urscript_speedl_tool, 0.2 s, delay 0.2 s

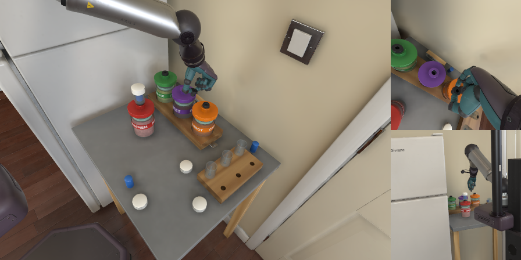R 25 446 562, -19 97 -16, 74 25 63, 11, tips 17 28 107, 18 62 108, 6 45 64, -10 43 57, -22 41 51. Camera 630, 5 74 67, 100 -7 0

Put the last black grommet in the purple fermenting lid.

speedl(in_tool([0.057, 0.032, 0.043, 0.02, 0.00, -0.01]), a=5)
rq_move(239)
set_thumb([0.000, 0.000, 0.000])
set_index([0.000, 0.000, 0.000])
set_middle([0.000, 0.000, 0.000])
set_ring([0.000, 0.000, 0.000])
set_little([0.000, 0.000, 0.000])
